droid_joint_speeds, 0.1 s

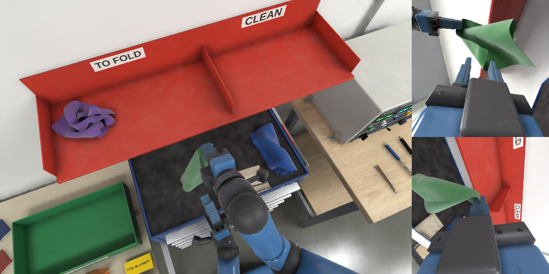R joints -38 48 109 -32 -100 -70, 630 71 401, 87 3 -49, 49 -10 87, 2. L joints -21 -3 90 23 53 -124, 548 108 185, 70 6 71, 71 6 -71, 40. Torso joints 740. Base. Camera 390 156 991, 42 -14 -90, -37 -93 -2

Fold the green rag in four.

[0.00, 0.00, -0.01, 0.00, 0.01, 0.00, 0.98, 0.06, 0.09, -0.05, -0.03, -0.06, 0.04, 0.57, 0.000, 0.000, 0.000, 0.00]
